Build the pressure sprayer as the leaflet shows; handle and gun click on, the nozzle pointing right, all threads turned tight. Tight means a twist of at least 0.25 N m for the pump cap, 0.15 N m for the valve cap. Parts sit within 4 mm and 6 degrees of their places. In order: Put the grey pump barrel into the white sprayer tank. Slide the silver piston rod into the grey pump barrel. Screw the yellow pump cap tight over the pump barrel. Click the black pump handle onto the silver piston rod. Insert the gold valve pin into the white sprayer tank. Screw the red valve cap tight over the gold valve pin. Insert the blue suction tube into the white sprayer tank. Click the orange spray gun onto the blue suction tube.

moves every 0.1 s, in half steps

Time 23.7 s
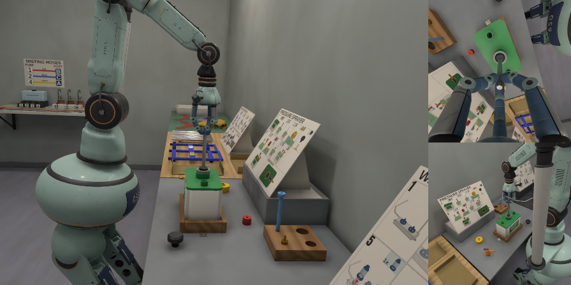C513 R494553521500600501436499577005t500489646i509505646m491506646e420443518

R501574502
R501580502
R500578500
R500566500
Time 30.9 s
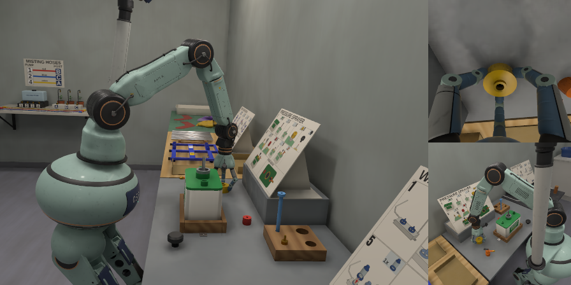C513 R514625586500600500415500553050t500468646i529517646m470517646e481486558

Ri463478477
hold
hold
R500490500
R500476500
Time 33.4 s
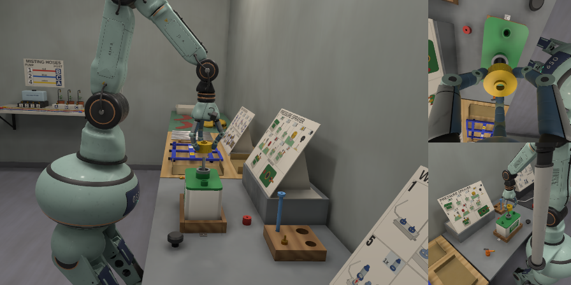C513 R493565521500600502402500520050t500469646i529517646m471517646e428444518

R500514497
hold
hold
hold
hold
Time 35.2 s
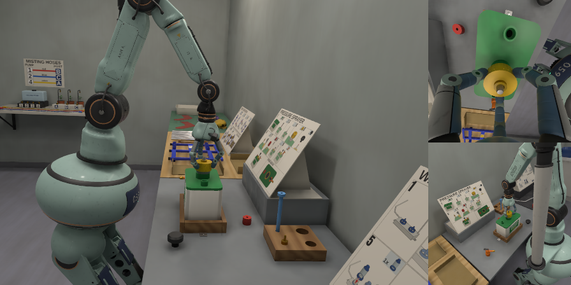C513 R494581521498600502402498520050t500469646i529517646m471517646e443448518

R500522500
R498520501
R500514500
R500508500
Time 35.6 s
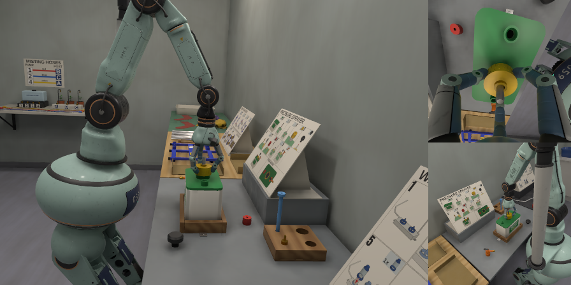C513 R494584521499600502402498520050t500469646i529518646m471518646e447449518

Rt500528488i462479477m539479477
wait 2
R498508501500514500500
R498508501500530500500
R498508501500536500500
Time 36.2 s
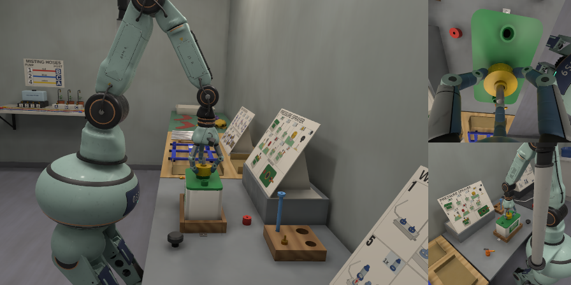C513 R494584521499600502405499531050t500469646i529518646m471518646e446449518

R498508501500536500500
R498508501500536500500
R498508501500536500500
R498508501500536500500
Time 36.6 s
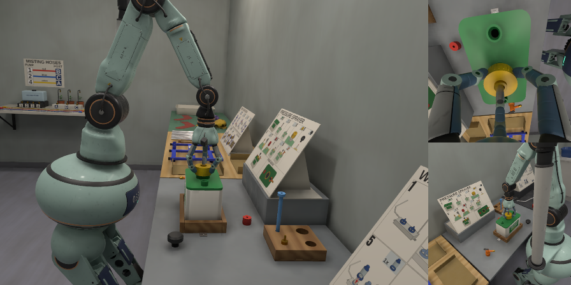C513 R494584521500600501416499555050t500469646i529517646m471518646e446449518

R498506501500540500500
R498506501500566500500
R498506501498590501500i461480476m539479476
R498506501500600503500
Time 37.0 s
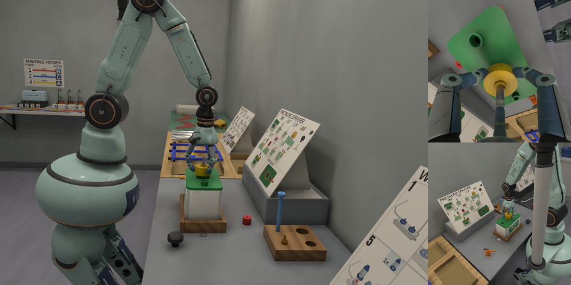C513 R493585521500600501443499582050t500469646i529517646m471518646e446449519

R498506501501604502500
R498506501500606500500
R501506502500604500500
R501506502501604502500
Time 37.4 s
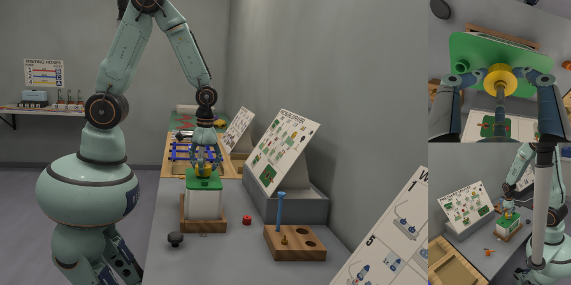C513 R493585521500600501516499599050t500469646i529517646m471518646e446449518

R501506502501604502500
R501506502500606500500
R501504502500604500500i460481476m538479477
R503504500501604502500
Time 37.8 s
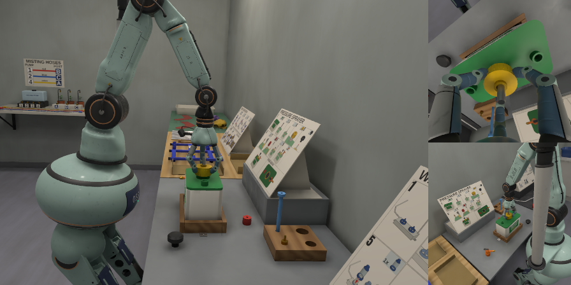C513 R493585521500600501586499551050t500469646i529517646m471518646e446449519

R503504500501606502500
R503504500501604502500
R503504500500606500500
R502504499500604500500
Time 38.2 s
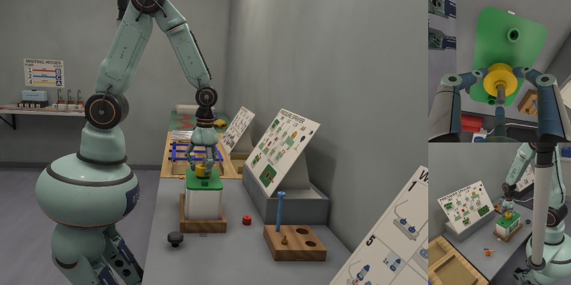C513 R493585522500600501597500476050t500468646i529517646m471518646e446449519

R502504499501606502500
R503504498501606502500
R502504499500604500500
R502504499500604500500
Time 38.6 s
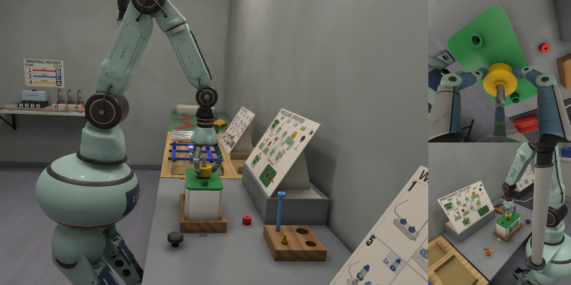C513 R493585522500600501551501414050t500468646i529517646m471517646e446449519

R500502497501604502500
R500502497501606502500
R499502498500604500500
R500502500500604500500
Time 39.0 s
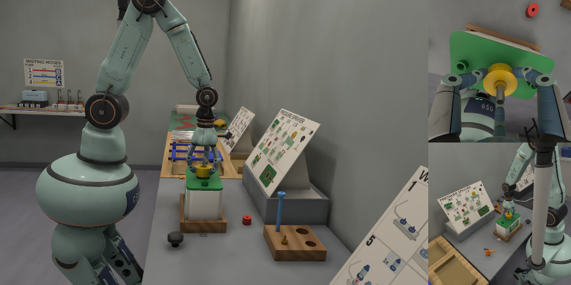C513 R493585521500600501486501401050t500468646i529517646m471517646e446449519

R500502500501604502500
R499502498501604502500
R497502500500600500500
R498502501500584500500
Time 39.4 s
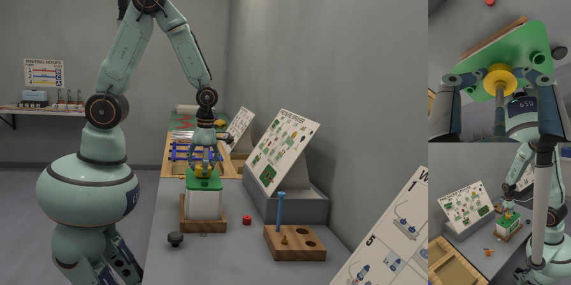C513 R493585521500600501415501447050t500468646i529517646m471517646e446449518

R498502501501562502500
R500502500501534502500
R498500501500512500500
hold
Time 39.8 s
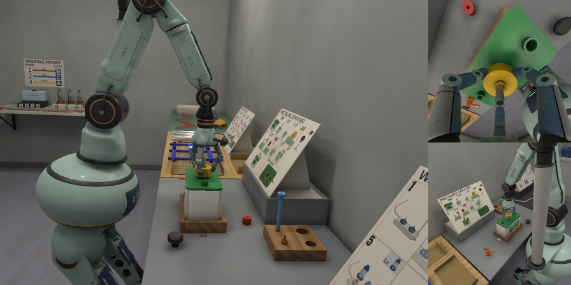C513 R493585521500600501403500475050t500468646i529517646m471518646e446449518

R500502500500500500500
hold
Rt500522492i469485485m530483485
Rt500508498i488495497m511494497
Rt500499500i501500500m499500500
Rt500497500i503501500m498501500
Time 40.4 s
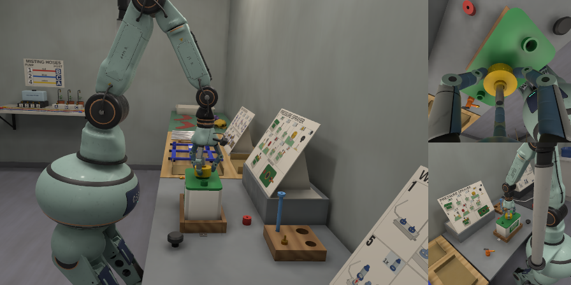C513 R493585521500600501403500475052t500467646i530518647m470518646e447449519

Rt500495500i504502500m497502500
Rt500492500i506503500m494503500
R500500500t500493500
Ri503501500m497501500
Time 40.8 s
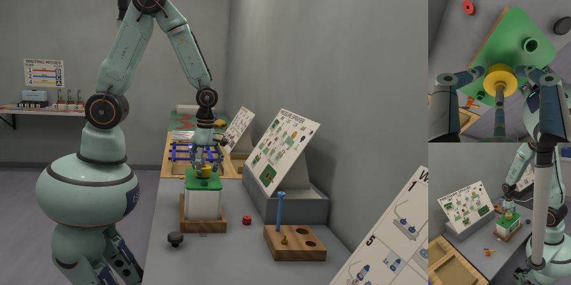C513 R493585521500600501403500475065t500460646i535521647m465521646e447449519

R500500500500498500500
R500498500500484500500
R500498500500466500500
R500498500500438500500
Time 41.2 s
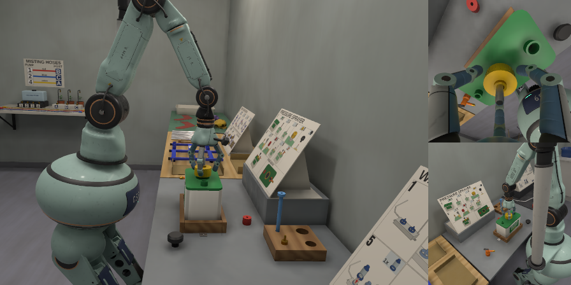C513 R493585521500600501407500462067t500458646i536521647m464521646e446449518

R500500500500414500500
R500500500502404499500
R500500500502400499500
R500500500499398498500
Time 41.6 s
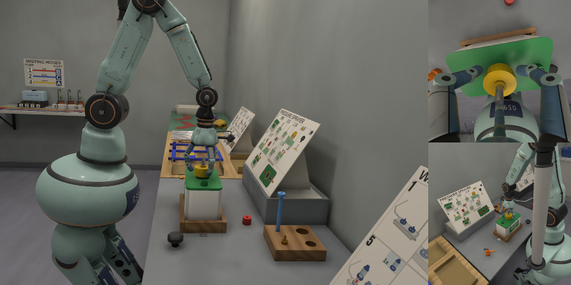C513 R493585521500600501453501412068t500458646i536521647m464521646e446449518

R500500500499400498500
R500500500500402500500
R500500500500400500500
R500500500500400500500
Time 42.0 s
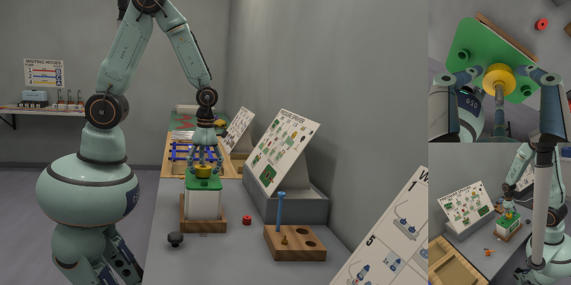C513 R493585521500600501517501401068t500458646i536521647m464521646e446449519

R500500500500400500500
R500500500502400499500
R500500500502400499500
R500500500500400500500
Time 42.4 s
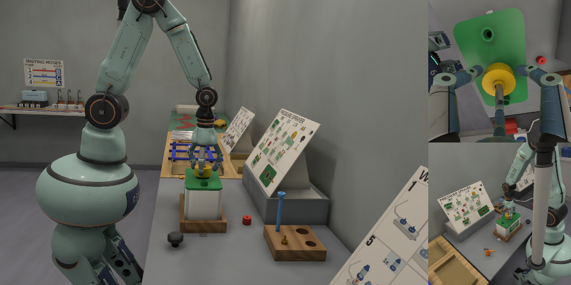C513 R493585521500600501585501448068t500458646i536521647m464521646e446449518

R500500500500398500500
R500500500500400500500
R500500500499400498500
R500500500499400498500
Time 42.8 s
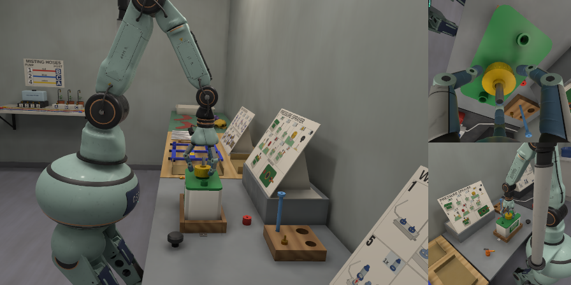C513 R493585521500600501598500521068t500458646i536521647m464521646e446449519

R500500500500404500500
R500500500500426500500
R500500500500454500500
R500500500500478500500
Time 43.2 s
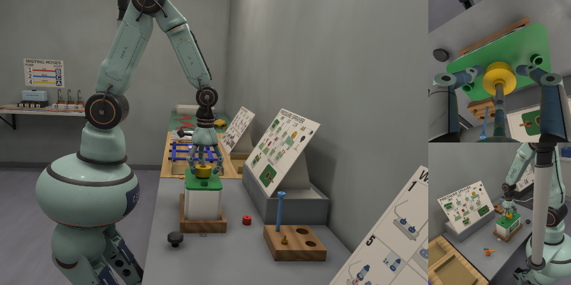C513 R493585521500600501574500567068t500458646i536521647m464521646e446449519

R500500500500494500500
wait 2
Rt500504500i496498500m504498500
hold
Rt500504500i496498500m504498500
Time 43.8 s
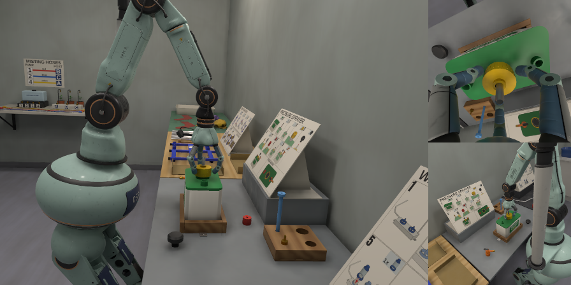C513 R493585521500600501570500571062t500461646i534520647m466520646e446449519

Rt500504500i496498500m504498500
Rt500504500i496497500m504498500
Rt500504500i496497500m504498500
Rt500499500i500499500m504498500
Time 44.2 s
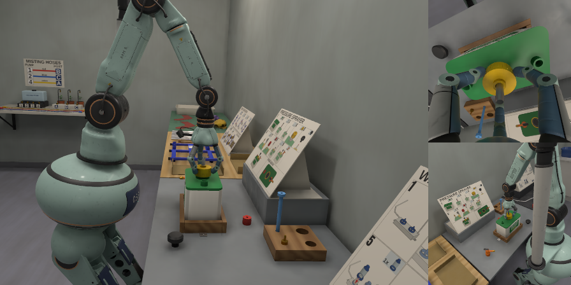C513 R493585521500600501570500571055t500464646i531518647m469518646e446449519

Rt500501500i499499500m501499500
Rt500510497i487493496m511493496
Rt500520494i476487490m522487491
Rt500526490i469482484m529483485
hold
R500502500500508500500t500524491i471483485
R500504500500522500500
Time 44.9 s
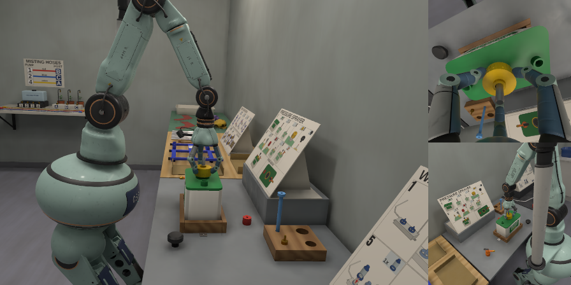C513 R493585521500600501571500571051t500466646i529517646m472517646e446449519

R500506500500546500500
R500506500500574500500
R500504500501592502500
R501504502501598502500
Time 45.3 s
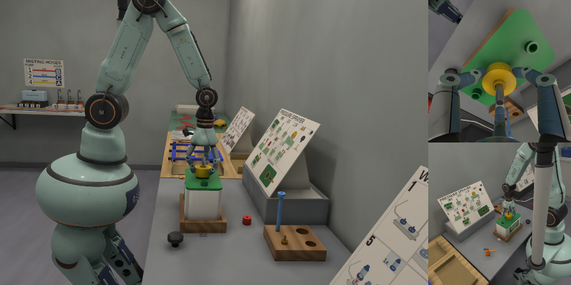C513 R493585521500600501593500536051t500466646i529516646m472517646e447449518

R501504502500600500500
R501504502500598500500
R500504500500600500500
R500504500501600502500
